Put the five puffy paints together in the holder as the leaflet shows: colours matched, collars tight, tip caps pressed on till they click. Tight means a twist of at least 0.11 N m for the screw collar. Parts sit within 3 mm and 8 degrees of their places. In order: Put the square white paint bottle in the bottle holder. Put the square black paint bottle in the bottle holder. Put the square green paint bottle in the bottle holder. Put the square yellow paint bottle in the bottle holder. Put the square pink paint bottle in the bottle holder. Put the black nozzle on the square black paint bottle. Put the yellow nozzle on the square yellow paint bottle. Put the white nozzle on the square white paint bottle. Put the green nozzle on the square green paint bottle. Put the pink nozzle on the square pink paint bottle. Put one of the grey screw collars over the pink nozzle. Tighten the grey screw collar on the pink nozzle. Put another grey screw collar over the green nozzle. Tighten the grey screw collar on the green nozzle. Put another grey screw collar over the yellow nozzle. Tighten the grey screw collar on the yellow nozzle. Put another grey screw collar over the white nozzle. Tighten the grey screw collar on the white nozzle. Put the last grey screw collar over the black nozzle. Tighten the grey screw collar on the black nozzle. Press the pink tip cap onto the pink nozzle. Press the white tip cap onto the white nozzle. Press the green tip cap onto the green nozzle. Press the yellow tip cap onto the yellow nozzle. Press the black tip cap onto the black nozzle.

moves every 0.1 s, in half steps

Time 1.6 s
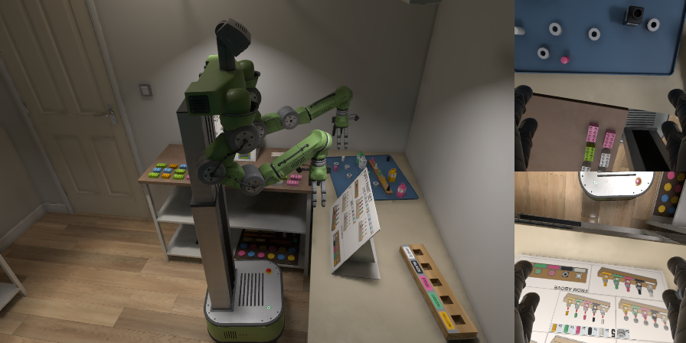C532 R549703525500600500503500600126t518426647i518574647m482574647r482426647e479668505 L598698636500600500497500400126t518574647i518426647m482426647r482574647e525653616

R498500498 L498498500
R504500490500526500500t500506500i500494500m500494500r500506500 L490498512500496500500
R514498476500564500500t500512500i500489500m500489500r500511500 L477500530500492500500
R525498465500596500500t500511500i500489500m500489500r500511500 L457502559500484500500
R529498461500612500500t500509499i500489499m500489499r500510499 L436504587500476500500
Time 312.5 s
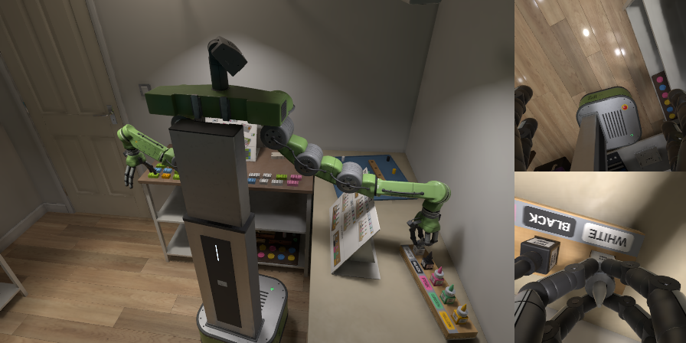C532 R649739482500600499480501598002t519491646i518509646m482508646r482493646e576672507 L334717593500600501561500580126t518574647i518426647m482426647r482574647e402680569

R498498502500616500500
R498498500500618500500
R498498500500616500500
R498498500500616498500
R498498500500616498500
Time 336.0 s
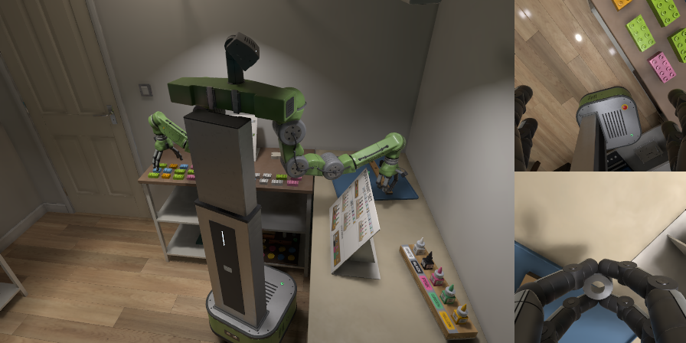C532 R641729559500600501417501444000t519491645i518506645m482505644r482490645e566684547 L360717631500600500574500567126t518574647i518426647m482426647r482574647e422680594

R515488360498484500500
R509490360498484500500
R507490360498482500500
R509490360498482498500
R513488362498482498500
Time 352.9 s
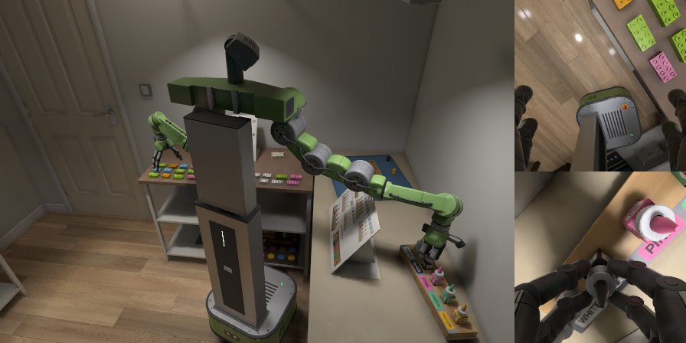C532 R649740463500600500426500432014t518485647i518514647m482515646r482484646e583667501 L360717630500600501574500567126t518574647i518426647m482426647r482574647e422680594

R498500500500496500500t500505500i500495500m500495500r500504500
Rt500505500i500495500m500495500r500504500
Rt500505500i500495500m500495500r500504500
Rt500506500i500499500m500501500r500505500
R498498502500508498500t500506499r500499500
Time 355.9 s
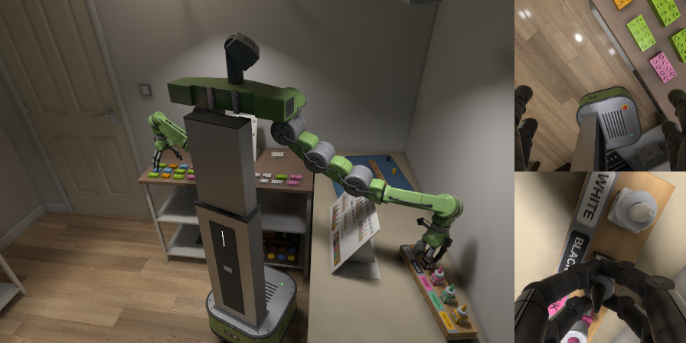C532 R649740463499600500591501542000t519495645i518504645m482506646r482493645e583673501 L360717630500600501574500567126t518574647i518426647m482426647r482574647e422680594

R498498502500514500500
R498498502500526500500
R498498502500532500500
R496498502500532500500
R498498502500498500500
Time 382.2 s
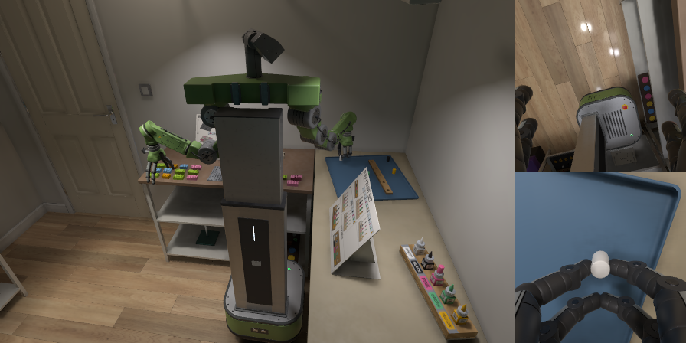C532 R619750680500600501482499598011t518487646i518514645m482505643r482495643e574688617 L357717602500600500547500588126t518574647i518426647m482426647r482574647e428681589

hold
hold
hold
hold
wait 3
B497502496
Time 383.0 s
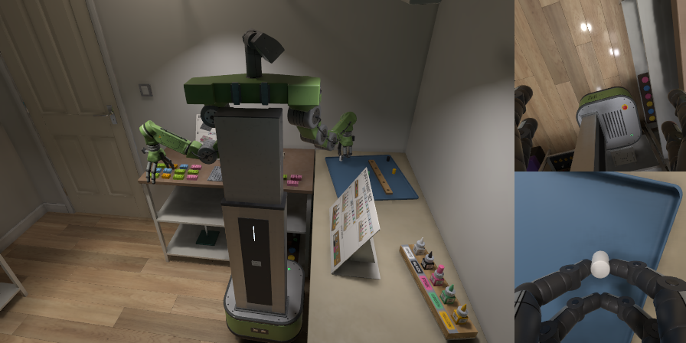C532 R619750680500600500482500598011t518487646i518514645m482505643r482495643e574688617 L357717602500600500547500588126t518574647i518426647m482426647r482574647e428681589

R501498496 B487510485
B474520470
B463528458
R488486490 B459530454
B462528457
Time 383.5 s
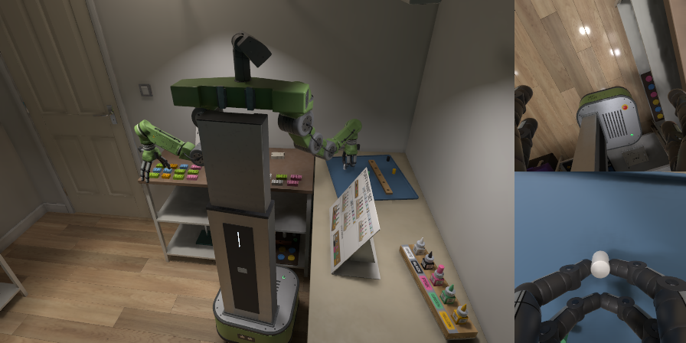C532 R619749649500600500495500600011t518487646i518514645m482505643r482495643e567688595 L349717604500600501558499582126t518574647i518426647m482426647r482574647e419681584

B472521467
B486511482
hold
hold
hold
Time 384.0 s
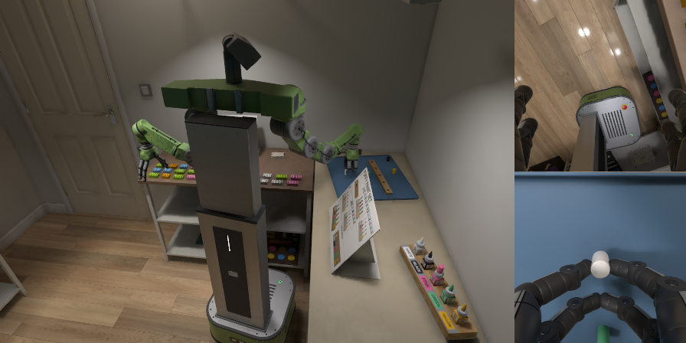C532 R619751640500600500499500600011t518487646i518514645m482505643r482495643e563687585 L347717607500600500561500579126t518574647i518426647m482426647r482574647e414681582

R499496494500500500500
hold
hold
R496498499
hold
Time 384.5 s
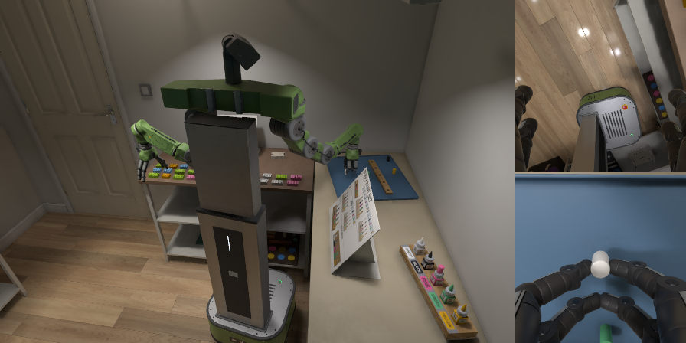C532 R618750639500600500499500600011t518487646i518514645m482505643r482495643e563688585 L346717606500600501561500579126t518574647i518426647m482426647r482574647e414681582

hold
hold
R499474496
R500446490
R505414474
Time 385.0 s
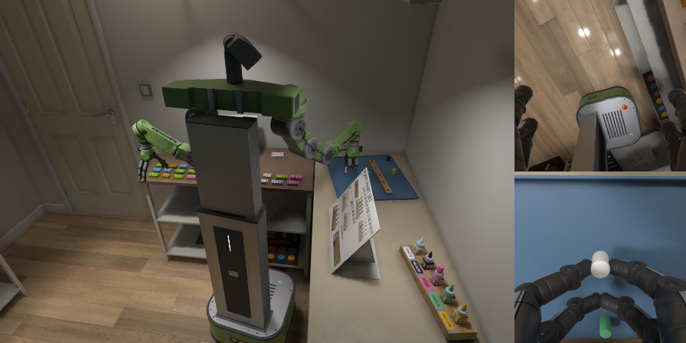C532 R619744638500600500499500600011t518487646i518514645m482505643r482495643e563688585 L347717606500600500561500579126t518574647i518426647m482426647r482574647e414681582

R512398453
R522406421
R532430392
R539460373
R543480365
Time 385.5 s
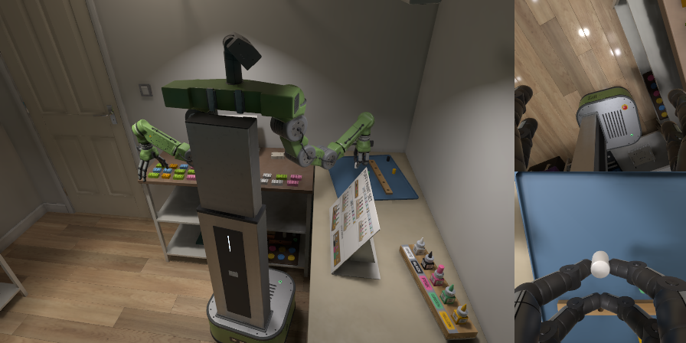C532 R624726618501600501499499600011t518487646i518514645m482505643r482495643e565688574 L347717607500600500561500579126t518574647i518426647m482426647r482574647e414681582

R541492361
R541492361
R543492361
R541492361500500502500
R539494361
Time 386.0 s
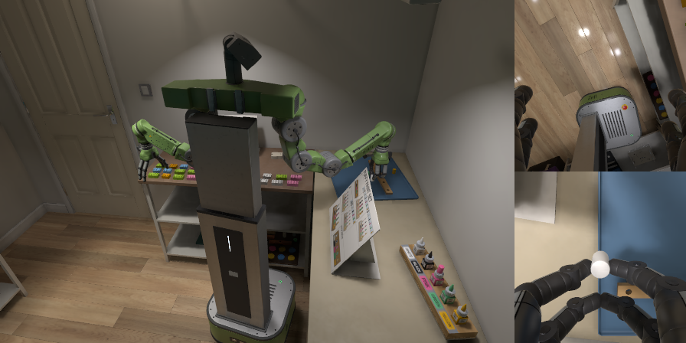C532 R635724583500600501499499600011t518487646i518514645m482505643r482495643e567688558 L347717607500600500561500579126t518574647i518426647m482426647r482574647e414681582

R537492360
R533492360
R528492359
R523492360
R523492360500500498500
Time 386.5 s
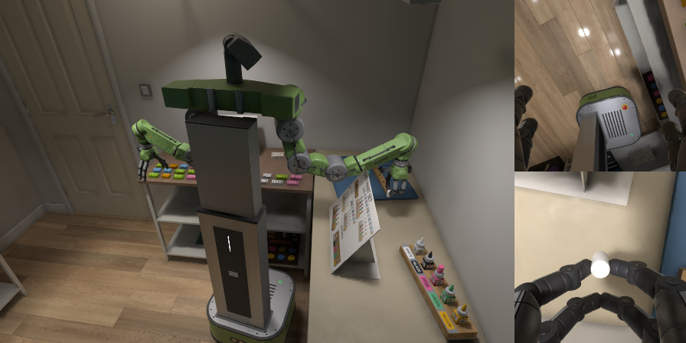C532 R643722544499600502499498600011t518487646i518514645m482505643r482495643e570685544 L347717606500600500561500579126t518574647i518426647m482426647r482574647e414681582

R523492360
R523492360
R525492360
R525492360
R525492360
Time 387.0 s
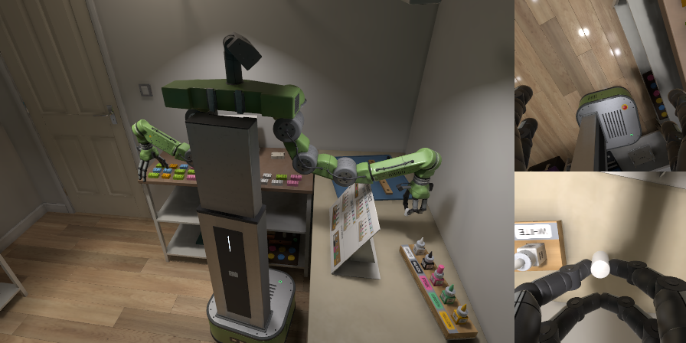C532 R650721507499600502499498600011t518487646i518514645m482505643r482495643e577679528 L347717606500600501561500579126t518574647i518426647m482426647r482574647e414681582

R525492364
R522498376
R518504398
R510512433
R504518466
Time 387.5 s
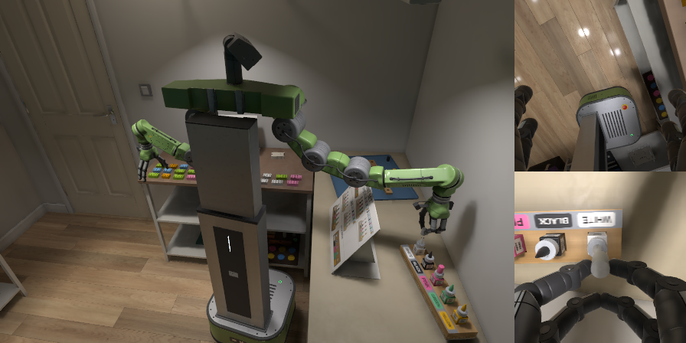C532 R654722481499600502499497600011t518487646i518514645m482505643r482495643e585670513 L347717606500600501561500579126t518574647i518426647m482426647r482574647e414681582

R501516492
Re500478500
R499498504500500500500
R498498502500500500500
R498500502
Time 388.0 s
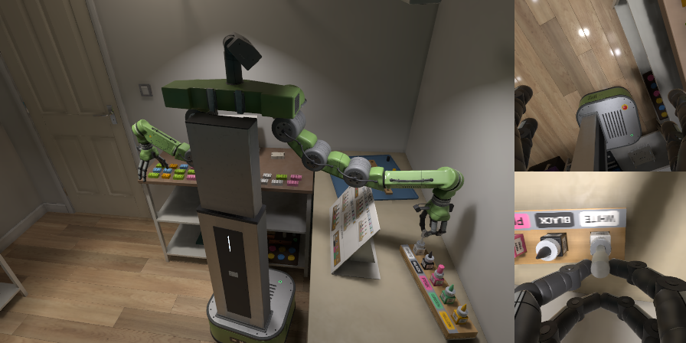C532 R654724481500600502499498600011t518487646i518514645m482505643r482495643e585670512 L347717606500600500561500579126t518574647i518426647m482426647r482574647e414681582

R497508504496500499500
R497516506494500497500
R497524506
R497526504498500500500
R498524502
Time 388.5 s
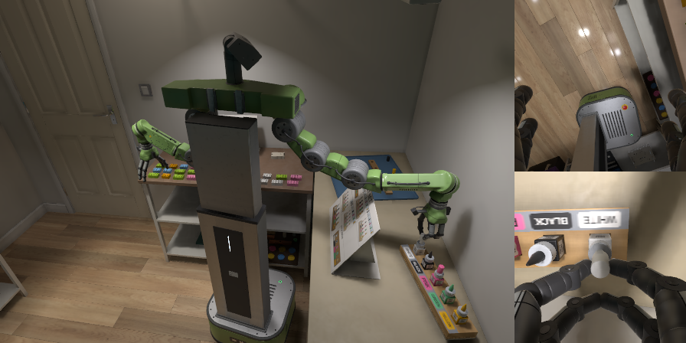C532 R654729482500600499499501600011t518487646i518514645m482505643r482495643e584674514 L347717606500600500561500579126t518574647i518426647m482426647r482574647e414681582

R500516500
R498512500
R498512502
R498514502
R498516502
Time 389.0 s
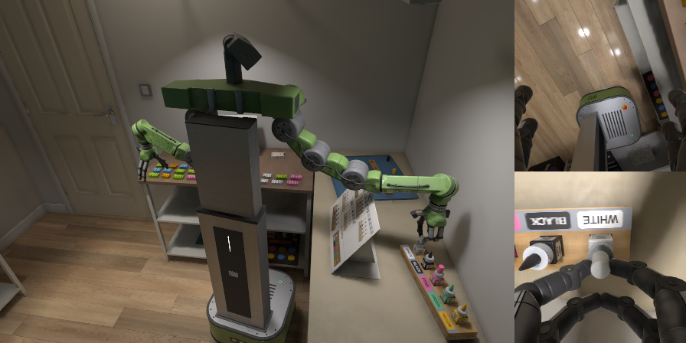C532 R654732481501600499499501600011t518487645i518514645m482505643r482495643e584674514 L347717606500600500561500579126t518574647i518426647m482426647r482574647e414681582

R498520502
R498522502
R498522502
Rt500521489i500471485m500478486r500523486
R498512502t500507497i500489496m500492496r500508496
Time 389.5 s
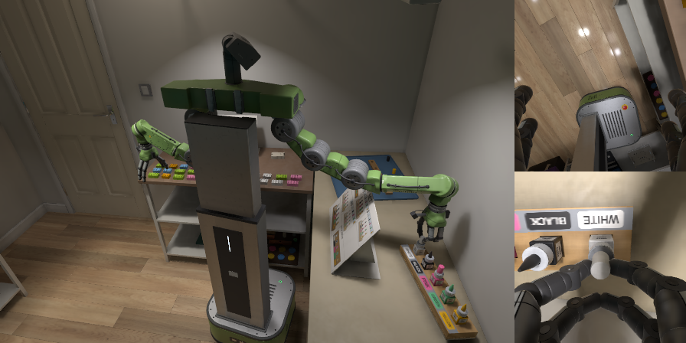C532 R654733481500600499499501600011t518487645i518514645m482505643r482495643e584674514 L346717606500600500561500579126t518574647i518426647m482426647r482574647e414681582

R497504504t500499500i500500501m500501500r500499500
R498498502t500499500i500501500
R498492502t500499500i500502500m500501500r500499500
R498490502t500499500i500502500m500502500r500499500
Rt500495500i500504500m500507501r500494501
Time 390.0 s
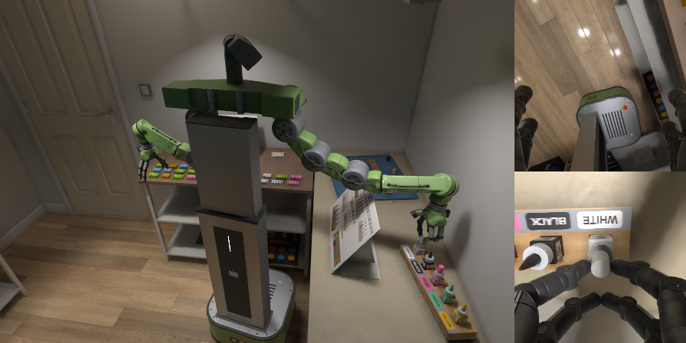C532 R654732482500600499499501600018t518484646i518517646m482508643r482492644e584674514 L347717606500600501561500579126t518574647i518426647m482426647r482574647e414681582

Rt500494501i500505501m500510502r500490502
Ri500504500m500510502r500489502
Rt500499501i500501501m500508502r500492502
Rr500495501
Rm500503501r500497501
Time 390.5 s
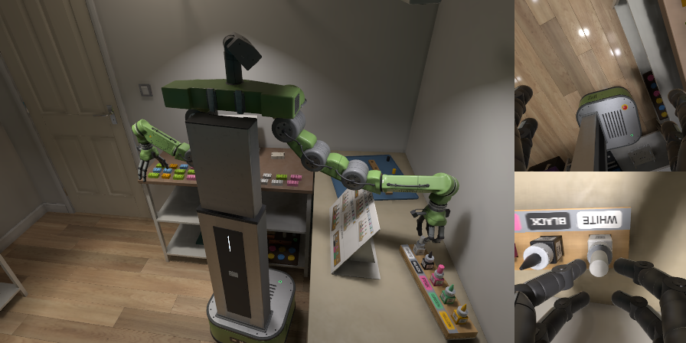C532 R654731482500600499499501600026t518480647i518521647m482519646r482481646e584674514 L347717606500600501561500579126t518574647i518426647m482426647r482574647e414681582

R498498502
Rt500499500
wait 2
R498478502
R497456504t500498500i500503500m500503500r500497500
R494444519
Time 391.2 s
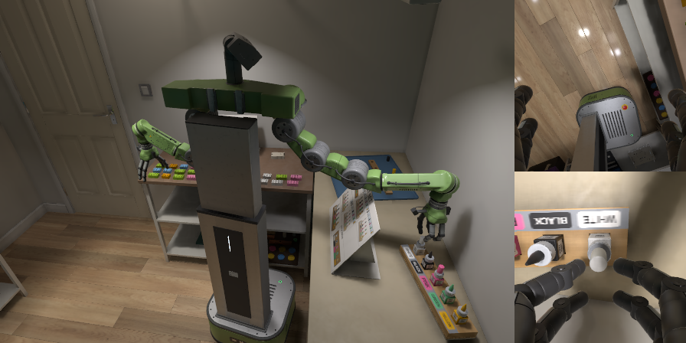C532 R654727482500600499499501600027t518478647i518521647m482521646r482479647e584673514 L347717606500600501561500579126t518574647i518426647m482426647r482574647e414681582

R490450543
R485464581
R480480612
R474496632
R473502637
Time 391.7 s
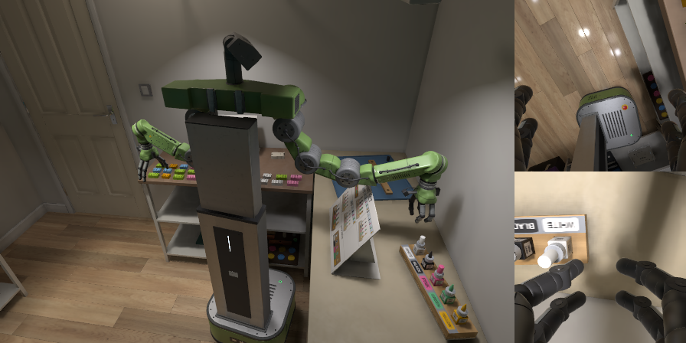C532 R650720503501600499499501600031t518477647i518524647m482523646r482477647e579679525 L347717606500600501561500579126t518574647i518426647m482426647r482574647e414681582

R475506638502502502500
R475506636
R474506635
R473506637
R473506637500502500500
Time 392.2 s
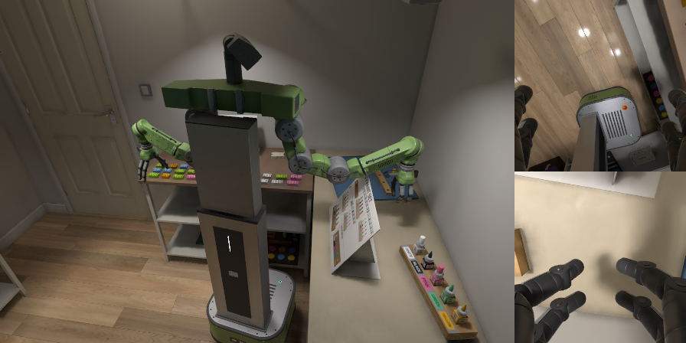C532 R645721538501600499500501600031t518477647i518524647m482523646r482477647e572685541 L347717606500600500561500579126t518574647i518426647m482426647r482574647e414681582

R474506635
R474506635502502500500
R474506633
R474506633
R474508632
